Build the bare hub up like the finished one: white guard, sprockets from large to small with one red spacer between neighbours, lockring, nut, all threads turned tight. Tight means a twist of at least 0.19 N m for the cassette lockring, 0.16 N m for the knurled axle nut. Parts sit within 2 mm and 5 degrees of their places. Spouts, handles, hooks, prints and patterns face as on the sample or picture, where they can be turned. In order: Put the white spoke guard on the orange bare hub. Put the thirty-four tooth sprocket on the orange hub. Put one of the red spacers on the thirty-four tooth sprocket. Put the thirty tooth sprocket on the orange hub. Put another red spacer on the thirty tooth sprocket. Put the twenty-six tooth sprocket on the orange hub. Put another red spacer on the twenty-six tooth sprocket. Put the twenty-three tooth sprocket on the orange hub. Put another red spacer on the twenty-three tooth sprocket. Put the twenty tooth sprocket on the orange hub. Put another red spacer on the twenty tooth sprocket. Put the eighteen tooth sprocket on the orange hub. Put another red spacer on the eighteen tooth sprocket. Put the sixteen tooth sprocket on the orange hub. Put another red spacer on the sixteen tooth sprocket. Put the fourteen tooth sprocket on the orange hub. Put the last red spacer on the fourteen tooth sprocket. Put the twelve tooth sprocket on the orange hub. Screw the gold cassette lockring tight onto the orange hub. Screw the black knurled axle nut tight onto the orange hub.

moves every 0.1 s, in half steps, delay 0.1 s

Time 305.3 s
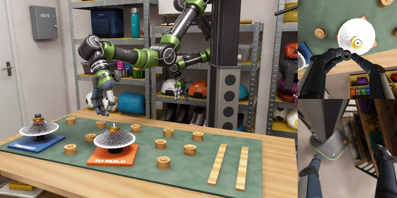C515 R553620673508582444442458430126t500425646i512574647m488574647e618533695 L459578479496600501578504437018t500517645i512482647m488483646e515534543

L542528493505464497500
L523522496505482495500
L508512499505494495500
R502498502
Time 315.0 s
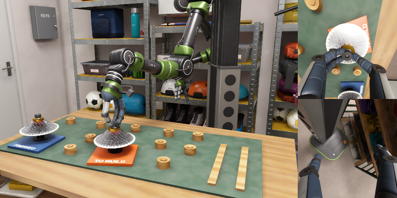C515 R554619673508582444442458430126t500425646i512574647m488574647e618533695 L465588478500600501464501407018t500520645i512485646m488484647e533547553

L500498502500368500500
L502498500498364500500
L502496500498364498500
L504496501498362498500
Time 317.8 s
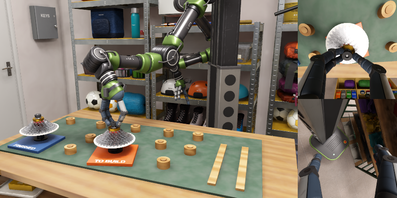C515 R553619673508582444442458430126t500425646i512574647m488574647e618533695 L466588478500600499589500454020t500520646i512483647m488483647e516534543

L502498502502576500500t500496498i500504498m500505498
L502498502500618500500t500493497i500506498m500507497
L502496502500632500500m500505498
L502496502498636502500t500492497m500505498
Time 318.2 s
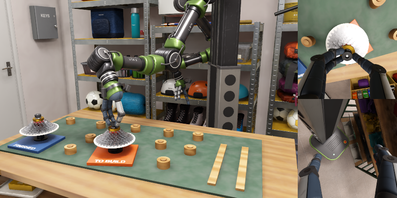C515 R553619673508582444442458430126t500425646i512574647m488574647e618533695 L465588478500600501551501414018t500519645i512485646m488484646e522541548

L502496502498638502500
L502496502498638502500
L502496502498632502500
L500496502498602502500
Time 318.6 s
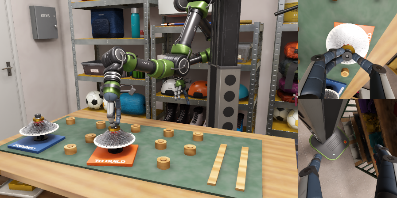C515 R553619673508582444442458430126t500425646i512574647m488574647e618533695 L465588478501600501472501404018t500519645i512485646m488484646e532547553

L502496500497560504500t500494499i500504499m500504499
L502496502500488502500t500498500i500501500m500501500
L502496502500426502500t500501500i500499500m500499500
L502496502500384500500t500502500i500498500m500499500
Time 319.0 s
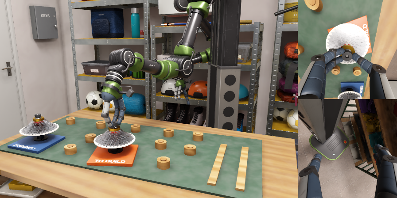C515 R554619673508582444442458430126t500425646i512574647m488574647e618533695 L465588478500600501465501406019t500520645i512485646m488483646e532547553

L502496502500368500500
L502496500498364500500
L500496500498364500500
L502498500498364500500
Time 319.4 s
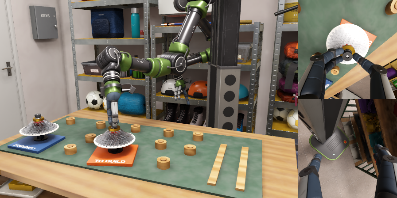C515 R553619673508582444442458430126t500425646i512574647m488574647e618533695 L466588478499600501543501410022t500522645i512483646m488483646e524542549

L502496502498370500500t500497500i500502500m500499500
L504496503498398498500t500496500
L504496501500432498500t500499500
L502496502500466498500t500498499m500502499
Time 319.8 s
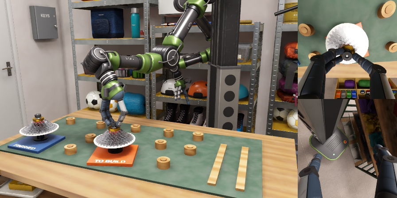C515 R553619673508582444442458430126t500425646i512574647m488574647e618533695 L466588478500600499589500455020t500520645i512484646m488482646e516534543

L502496502500486500500t500496498i500504498m500505498
Lt500498499i500502499m500504499
Lm500503500
Lt500497500i500502500m500503500
L502498502500508500500t500496499i500503499m500504499
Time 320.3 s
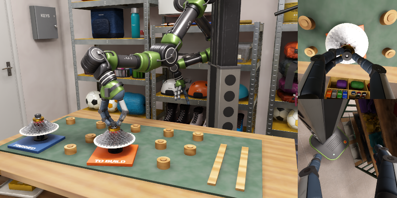C515 R553619673508582444442458430126t500425646i512574647m488574647e618533695 L466588478500600500592500461019t500519645i512484646m488483646e515533542

L502498502500546500500
L502498502500590502500t500495499i500504499m500505499
L502498502500622502500
L502498502500634500500t500494498
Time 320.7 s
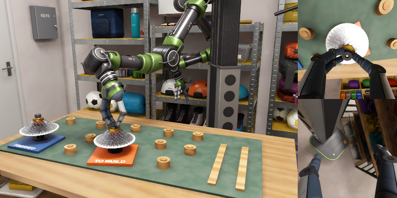C515 R553619673508582444442458430126t500425646i512574647m488574647e618533695 L465588478499600500567501426018t500519645i512485646m488484646e520539547

L502498500498636500500i500504499
L502500502498636500500t500492497i500505498m500505498
L500500502498636502500m500506498
L500498502500630502500
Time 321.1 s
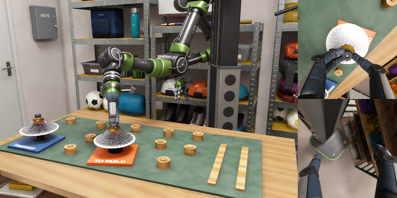C515 R553619673508582444442458430126t500425646i512574647m488574647e618533695 L465588478500600501491501400017t500519645i512485646m488484646e530546553

L500498502500600502500
L502498500498558502500t500494498i500504499m500504499
L502498502498488500500t500498500i500501500m500501500
L502498502500424500500t500501500i500499500m500499500
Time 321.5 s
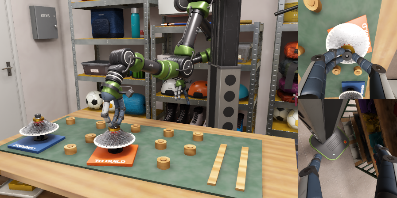C515 R554619673508582444442458430126t500425646i512574647m488574647e618533695 L465588478500600500452500412017t500519645i512485646m488484646e534548553

L502498502500382500500t500502500i500498500m500498500
L502498502500368500500t500502500
L502498500498364500500
L502496500498364498500
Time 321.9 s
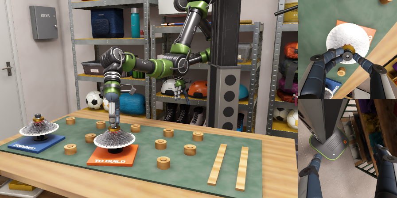C515 R553619673508582444442458430126t500425646i512574647m488574647e618533695 L465588478499600501524501403022t500522645i512483646m488482647e526544551

L504496501498362498500
L502496502498368498500t500496500i500501500m500503500
L504496503498398498500
L504496501500440498500t500499500i500499500m500501500
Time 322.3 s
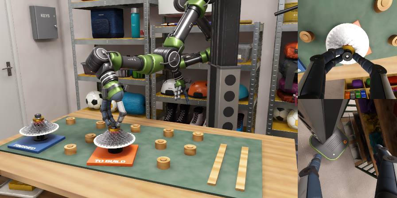C515 R553619673508582444442458430126t500425646i512574647m488574647e618533695 L465588478500600500585500448020t500520646i512483646m488483647e517535544

L502496500500512500500t500498499i500502500m500502499
L500496502500576500500t500495498i500504499m500505498
L502498502500618500500t500494498i500505499m500506498
L502496502500634500500t500493497i500506498
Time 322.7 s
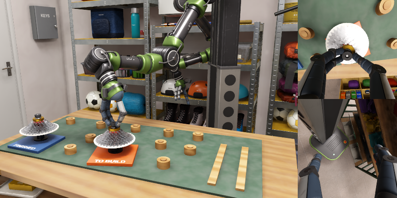C515 R553619673508582444442458430126t500425646i512574647m488574647e618533695 L465588478500600500568500426018t500520645i512484646m488484646e519538546

L502496502500636502500t500492497i500506498m500505498
L502496502500638502500
L502496502498638502500
L502496502498632502500
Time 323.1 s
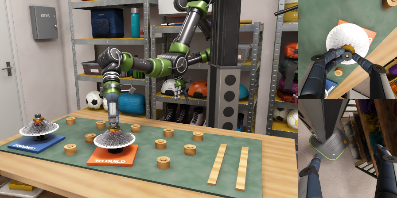C515 R553619673508582444442458430126t500425646i512574647m488574647e618533695 L465588478501600502491502400018t500519645i512485646m488485646e529546552

L502496502497602504500
L502496500497560504500t500494498i500504498m500504499
L502496500500488502500t500498500i500501500m500501500
L502496502500424502500t500501500i500499500m500499500
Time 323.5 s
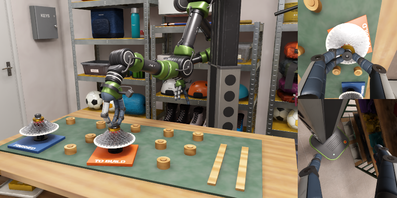C515 R554619673508582444442458430126t500425646i512574647m488574647e618533695 L465588478500600500452501412018t500519645i512484646m488484646e534548553

L502496502500382500500t500502500i500498500m500499500
L502496502498368500500
L502496500498366500500m500499500
L500496500498364500500
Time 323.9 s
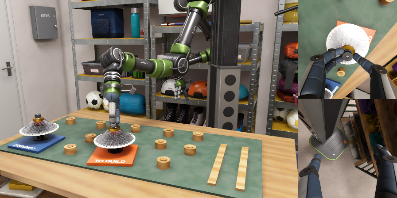C515 R553619673508582444442458430126t500425646i512574647m488574647e618533695 L466588478500600501524501403022t500522645i512483646m488483646e526544551

L502498500498364500500
L502496502498370500500t500497500i500502500
L504496503500398498500
L502496500500440498500t500496500
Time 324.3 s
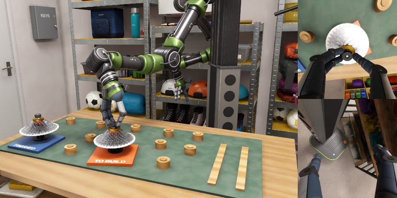C515 R553619673508582444442458430126t500425646i512574647m488574647e618533695 L466588478499600500585500447021t500520645i512483646m488482646e517535544

L502498502500512500500t500499500i500501500m500502500
L500498502500576500500t500497499i500503499m500505499
L502498502500618500500t500494497i500506498m500506498
L502496502500632500500
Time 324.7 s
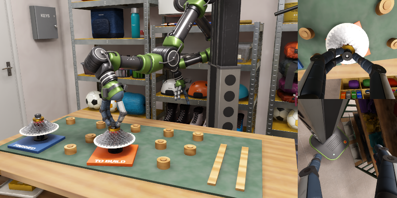C515 R553619673508582444442458430126t500425646i512574647m488574647e618533695 L465588478500600501567501426018t500519645i512484646m488485646e520538546

L502496502500636502500t500492498i500507498m500504499
L502496502498636502500t500493498m500504499
L502496502498636502500
L502496502498630502500t500495498i500504498m500503499
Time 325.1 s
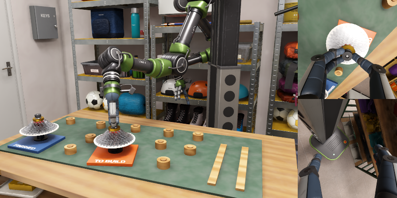C515 R553619673508582444442458430126t500425646i512574647m488574647e618533695 L465588478500600501491501400016t500519645i512485646m488486646e530546553

L500496500498602502500t500494498i500505498
L500496500498560502500t500495498i500504498
L502496502500488502500t500498500i500502500m500501500
L502496502500424502500t500501500i500499500m500499500
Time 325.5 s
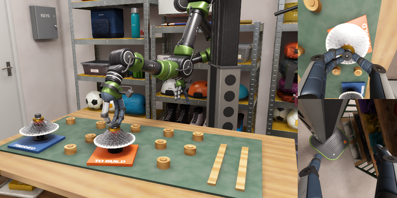C515 R554619673508582444442458430126t500425646i512574647m488574647e618533695 L465588478500600500452500412017t500519645i512484646m488485646e533548553

L502496502500382500500t500503500i500498500m500498500
L502496502500368500500
L502496500498364500500
L502498500498364500500
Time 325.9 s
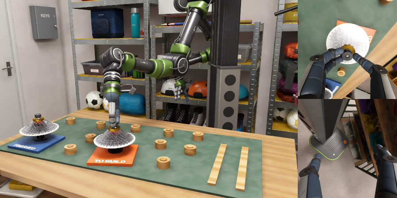C515 R553619673508582444442458430126t500425646i512574647m488574647e618533695 L465588478499600501524501403022t500522645i512482646m488483646e526544551

L502498500498364498500t500499500
L502496502498370498500t500498501i500502501m500501501
L502496502498398498500t500497501
L504496501500432500500t500501500i500499500m500499500
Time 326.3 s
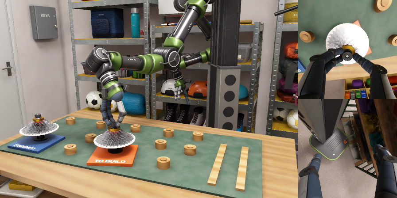C515 R553619673508582444442458430126t500425646i512574647m488574647e618533695 L465588478500600499585500447020t500521645i512483647m488483647e516535544

L504496501500466500500t500498499i500501499m500502499
L504496503t500495498i500504498m500505498
Lt500494498
hold
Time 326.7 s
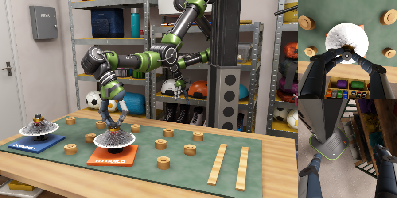C515 R553619673508582444442458430126t500425646i512574647m488574647e618533695 L466588478500600499592500461017t500518644i512484646m488484646e515533542

Lt500494498i500506498m500506498
L502498502500508500500
L502498502500546500500m500506498
L502498502500590500500
L502498502500622500500
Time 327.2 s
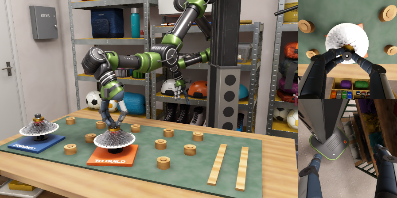C515 R553619673508582444442458430126t500425646i512574647m488574647e618533695 L465588478500600500580500440016t500518644i512485646m488485646e517536544

L502498502500632500500i500505499
L502498502500636502500
L502498502500636502500
L502498502498636502500
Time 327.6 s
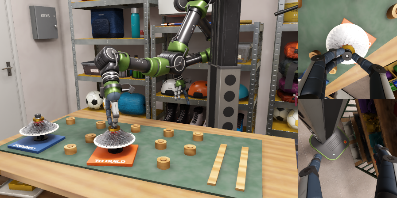C515 R553619673508582444442458430126t500425646i512574647m488574647e618533695 L465588478500600501511501401016t500518644i512485646m488485646e527545551

L502498502498630502500
L500498502498602502500
L500498500500560502500t500495499i500503499m500504499
L502498502500488502500t500498500i500501500m500501500
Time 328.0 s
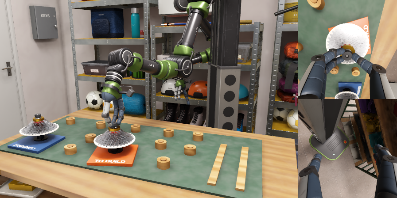C515 R554619673508582444442458430126t500425646i512574647m488574647e618533695 L465588478500600500450500414016t500518644i512485646m488485646e534548553

L502498502500424500500t500501500i500499500m500499500
L502498502500382500500t500502500i500498500m500498500
L502498500500368500500
L502498500498364500500
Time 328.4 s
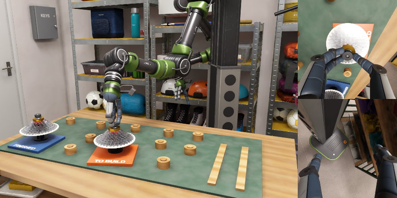C515 R553619673508582444442458430126t500425646i512574647m488574647e618533695 L465588478500600501503501400021t500521645i512483646m488484646e529545552

L502498500498364500500
L502496502498364500500
L502496502498370498500t500498500i500502500m500502500
L502496502498398498500t500497500
